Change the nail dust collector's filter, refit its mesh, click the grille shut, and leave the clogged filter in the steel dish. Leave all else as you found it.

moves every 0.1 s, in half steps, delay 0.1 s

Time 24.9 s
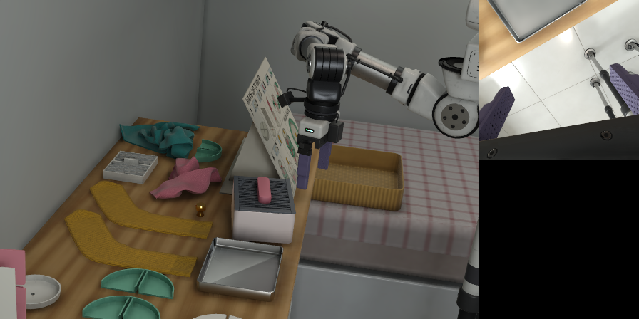C522 R548655618500600501543499590110e553608706

hold
R501492503501496504500
R507478504501492509500
R512460508503486516500
R515444511504480522500
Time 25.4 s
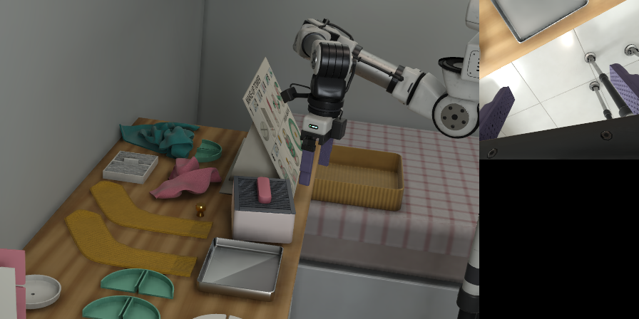C522 R549650619494600502538501592110e554604707

R519434514504476526500
R521428515506474527500
R521428515506474527500
R519428514506474529500
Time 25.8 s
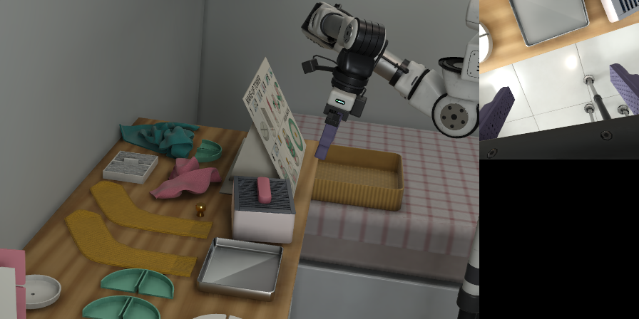C522 R553636622474597503521503598110e559594708

R519428514506474529500
R519430512506474527500
R517440512505478523500
R512456508503484518500
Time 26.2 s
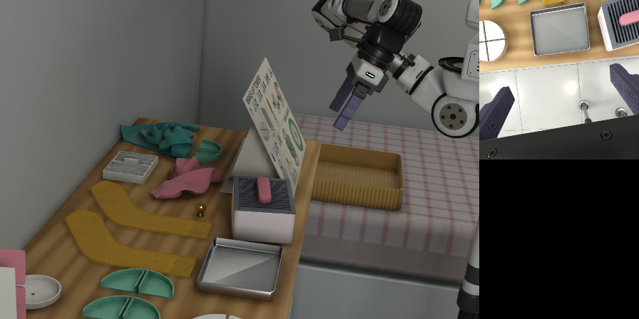C522 R557622624456590500502501600110e564587710

R507474504501490511500
hold
R500498500
hold
